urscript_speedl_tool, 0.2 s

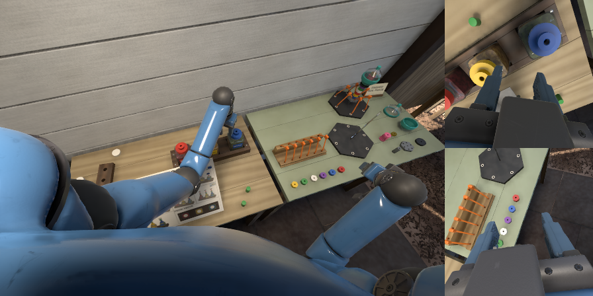R 515 571 235, 46 74 48, 71 1 -70, 68. L 12 683 496, 4 100 8, 92 -1 -40, 50. Base. Camera 887, 0 86 51, 100 0 0

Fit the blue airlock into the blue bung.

speedl(in_tool([0.000, 0.000, 0.000, 0.00, 0.00, 0.00]), a=5) # right
rq_move(70) # right
speedl(in_tool([-0.194, -0.168, -0.050, 0.08, 0.26, -0.52]), a=5) # left
rq_move(121) # left
set_base([0.000, 0.000, 0.00])
